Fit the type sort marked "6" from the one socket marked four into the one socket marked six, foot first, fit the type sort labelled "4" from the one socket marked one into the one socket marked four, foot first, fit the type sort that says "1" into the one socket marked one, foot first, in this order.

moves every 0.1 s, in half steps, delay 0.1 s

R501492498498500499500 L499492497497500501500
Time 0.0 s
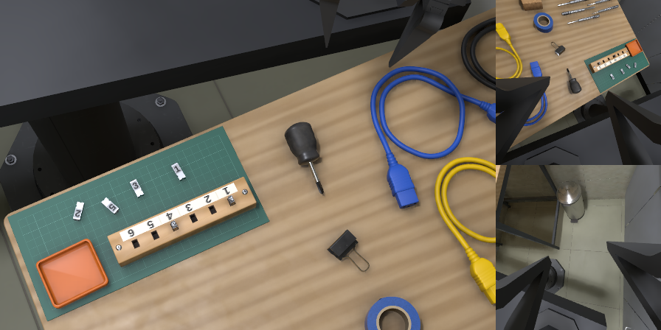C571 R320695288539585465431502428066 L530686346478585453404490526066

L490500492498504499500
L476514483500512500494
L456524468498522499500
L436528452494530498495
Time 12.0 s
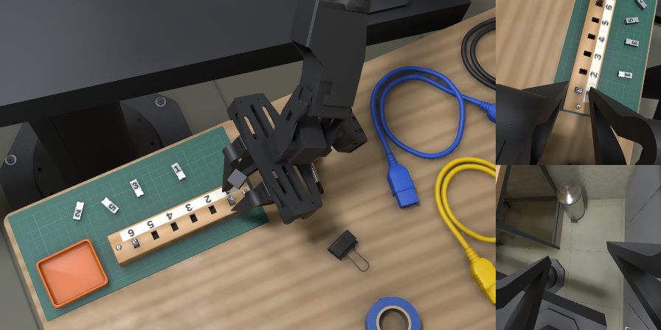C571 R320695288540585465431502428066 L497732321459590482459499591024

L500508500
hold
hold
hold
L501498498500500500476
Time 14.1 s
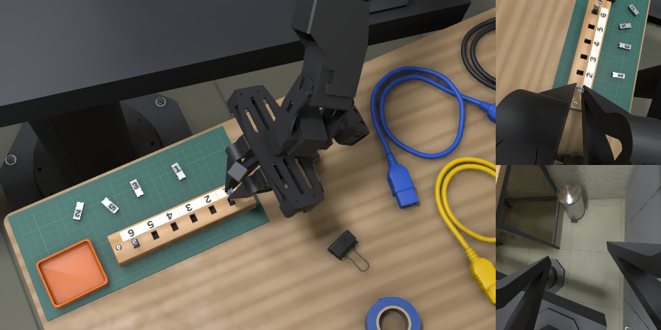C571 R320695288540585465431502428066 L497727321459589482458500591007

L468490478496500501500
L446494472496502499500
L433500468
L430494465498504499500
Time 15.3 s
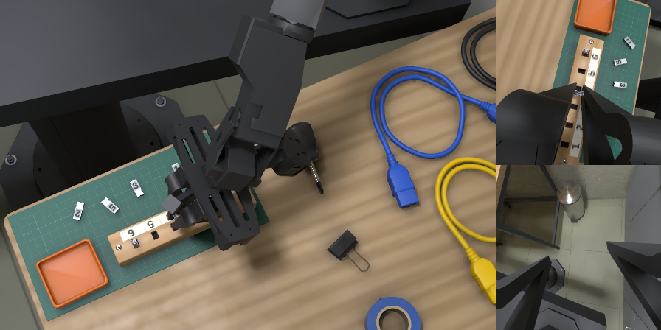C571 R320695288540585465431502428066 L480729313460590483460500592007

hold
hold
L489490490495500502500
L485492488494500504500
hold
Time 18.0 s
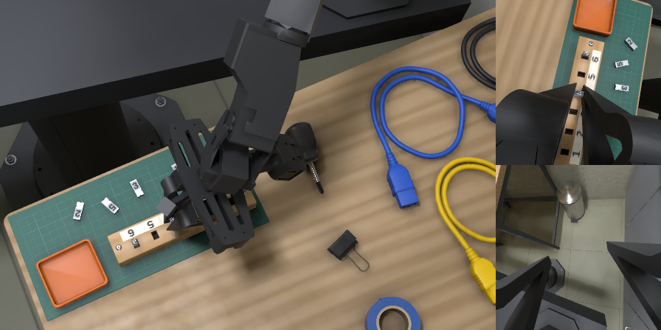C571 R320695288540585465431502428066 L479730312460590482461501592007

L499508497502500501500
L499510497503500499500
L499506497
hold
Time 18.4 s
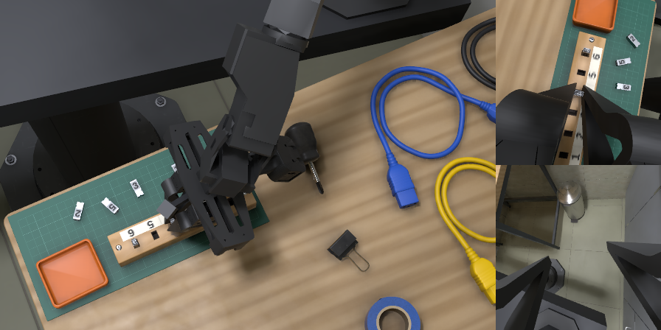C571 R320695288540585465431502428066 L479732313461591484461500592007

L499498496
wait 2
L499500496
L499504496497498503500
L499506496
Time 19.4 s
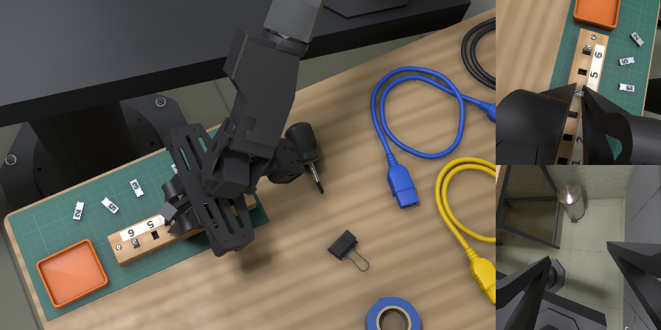C571 R320695288540585465431502428066 L479734313460590483460499592007

hold
hold
L498482495495500502500
hold
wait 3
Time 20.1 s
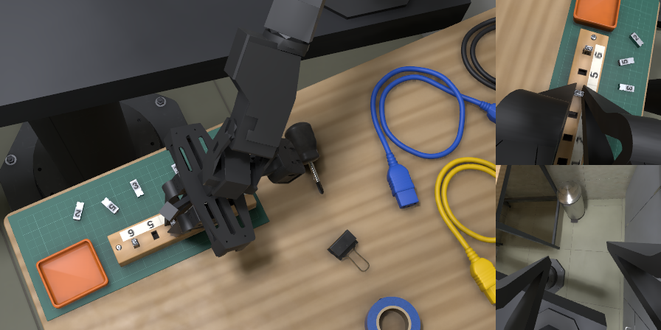C571 R320695288540585465431502428066 L479734313460590483460499592007

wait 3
L498482495495500502517
hold
L496482494
L496462492
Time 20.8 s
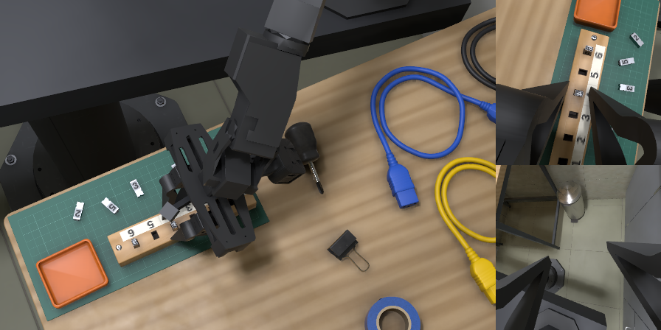C571 R320695288540585465431502428066 L479734313459590483460499592024

L498432487493500502500
L496412488488504498500
L494404494482512490500
L492416506478526473500
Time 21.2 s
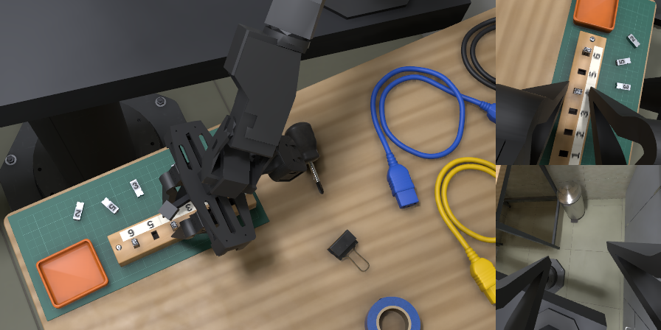C571 R320695288540585465431502428066 L479730313461591484461500592024

L492438516476542455500
L496460524473554439500
L498482529475562427500
L501490532474564423500
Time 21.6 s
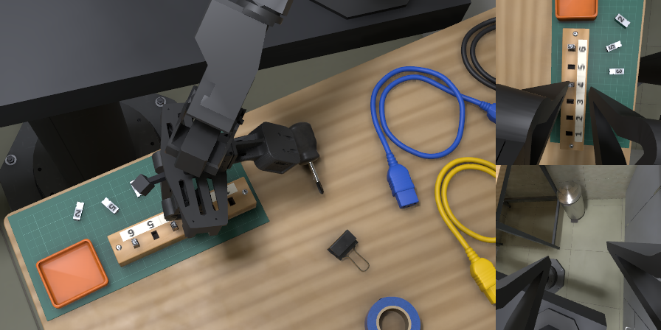C571 R320695288540585465431502428066 L480727316482597483483514598024

L503492535474566419500
L504494536474566419500
L504494537474568419500
L502494537476568419500
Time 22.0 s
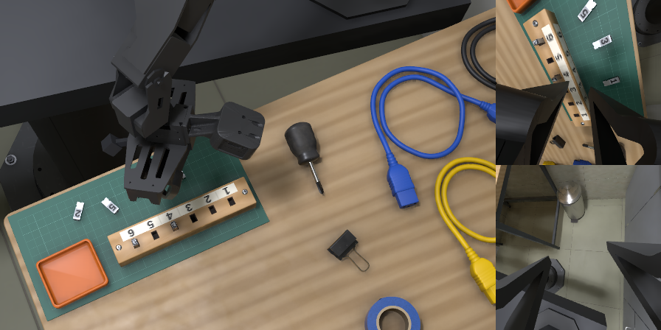C571 R320695288540585465431503428066 L481727322515594471526525593024

L498492535476568417500
L497490533476566419500
L495490532477564422500
L494492528479556433500
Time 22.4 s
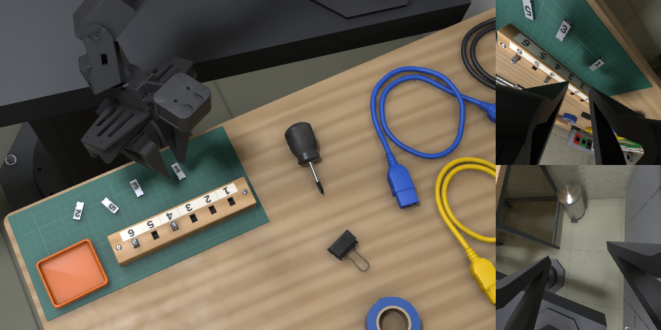C571 R320695288540585465431503428066 L481726327539577450566515574024

L496496524483546445500
L495504515487532464500
L495516507492520480500
L497518503
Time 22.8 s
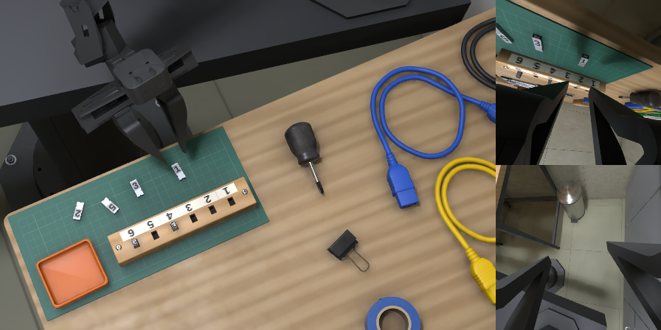C571 R320695288540585465431503428066 L480727331544561434583499556024

L498514499
hold
hold
hold
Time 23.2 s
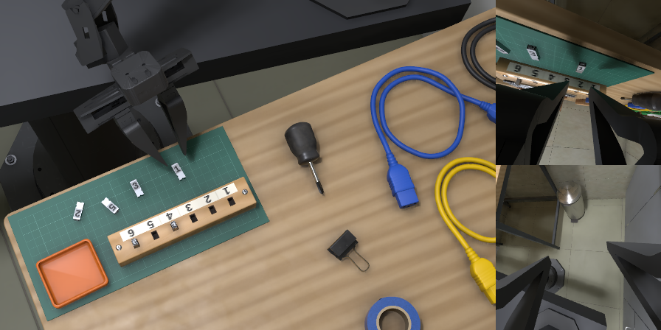C571 R320695288540585465431503428066 L480729331544559433584498554024

L498500499
L498508499497504501500
L499518497
L499526497497506501500
L499530497497508503500
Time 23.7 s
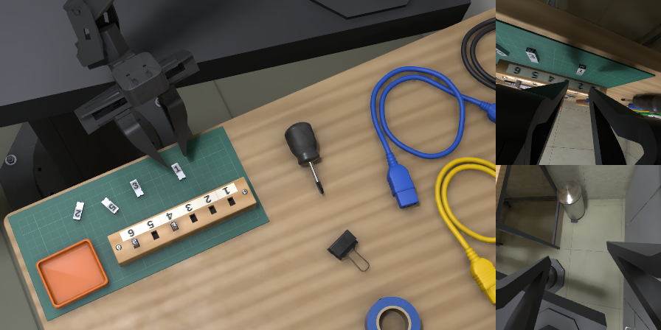C571 R320695288540585465431503428066 L480731331543559432585499553024

L499528497
L498522499497506501500
L498514499
hold
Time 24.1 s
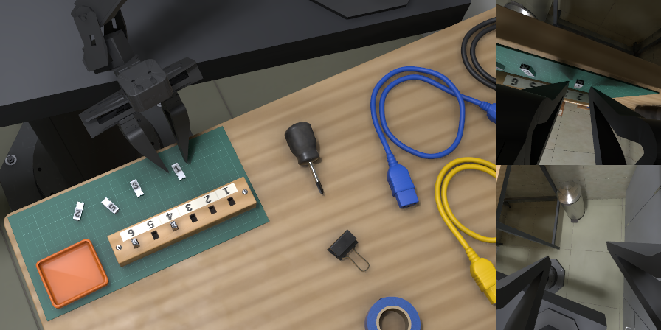C571 R320695288540585465431503428066 L480735331541559430586500551024

hold
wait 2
L500504500500502500476
hold
hold
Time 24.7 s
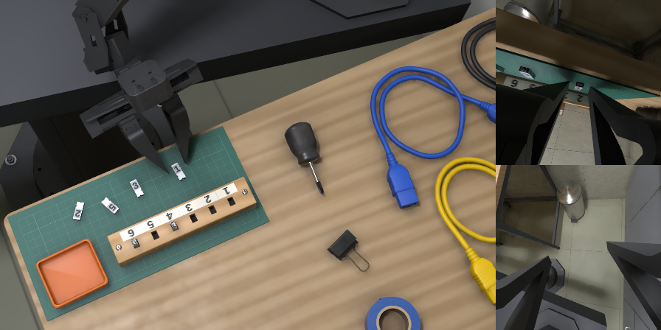C571 R320695288540585465431503428066 L479735331541558430586500550022

hold
L502504501
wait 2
L499468497497500503500
L496436494495498509500
L499420491498494516500
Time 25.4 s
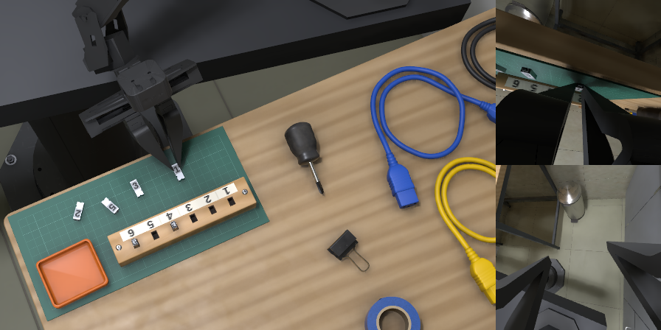C571 R320695288540585465431503428066 L479735331540558429587500549007

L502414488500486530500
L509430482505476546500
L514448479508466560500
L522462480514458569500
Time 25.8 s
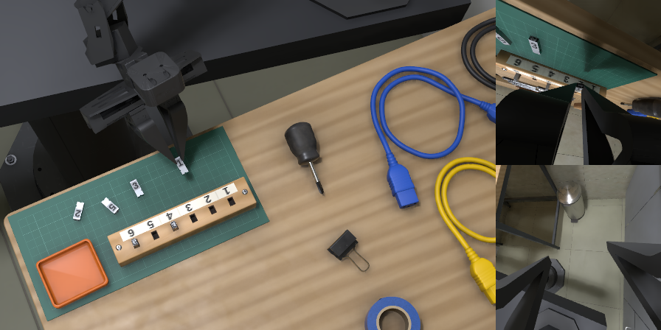C571 R320695288540585465431503428066 L481729330538565435582508556007

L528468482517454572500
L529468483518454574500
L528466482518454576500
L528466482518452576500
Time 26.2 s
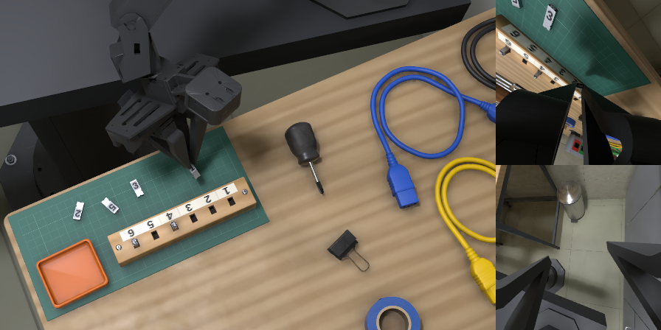C571 R320695288540585465431503428066 L486728328526583452560525576007

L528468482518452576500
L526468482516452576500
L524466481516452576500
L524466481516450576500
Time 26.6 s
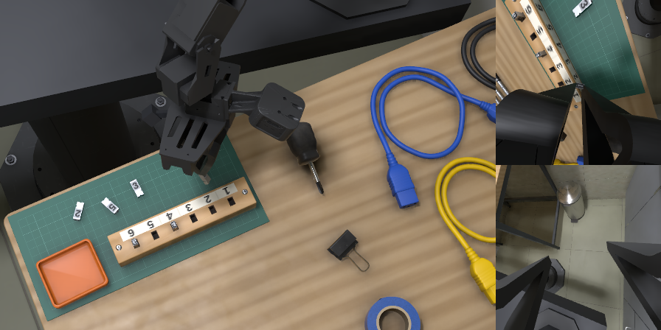C571 R320695288540585465431503428066 L490727327503594467528531591007

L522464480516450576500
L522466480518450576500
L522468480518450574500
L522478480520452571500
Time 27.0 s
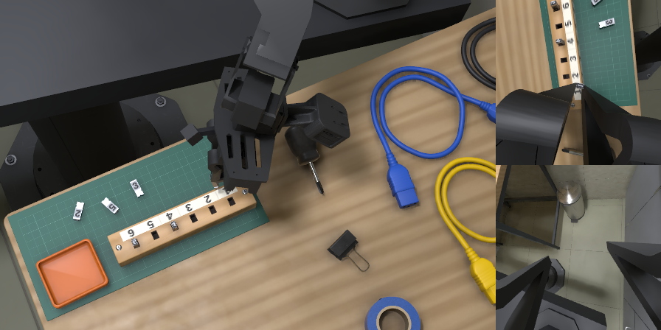C571 R320695288540585465431503428066 L493726325474594476493522597007

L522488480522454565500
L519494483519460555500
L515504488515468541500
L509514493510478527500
